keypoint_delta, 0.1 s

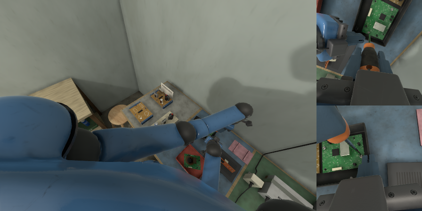R 401 777 236, 45 73 51, 75 0 -66, 2. L 406 655 268, 0 100 1, 49 -1 87, 33. Base. Camera 1622, 0 83 56, 100 0 0

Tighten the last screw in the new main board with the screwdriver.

R500500500503501497497501503 L500507500493501493508501507 B500500500
